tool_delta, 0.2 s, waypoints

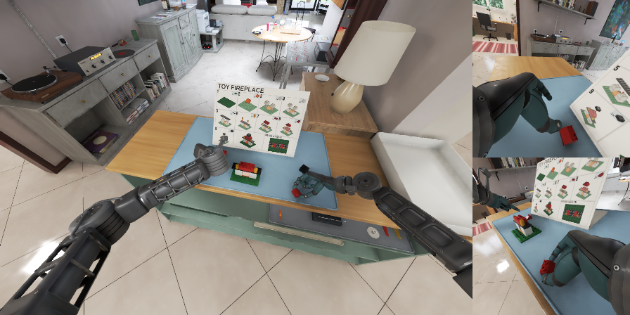R 258 593 299, -64 73 -23, -33 1 94, 19, tips 16 22 125, 15 69 126, 6 44 74, -10 40 66. L -118 543 482, 23 73 65, 95 0 -33, 32, tips 15 -14 124, 15 -80 125, 6 -43 74, -10 -40 66. Base. Camera 617, 0 78 63, 100 0 0

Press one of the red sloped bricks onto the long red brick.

R499500503500500500483t500504500i500496500m500500499r500500500 L500500500500500500499t500500500i500500500m500500500r500500499 B500500500
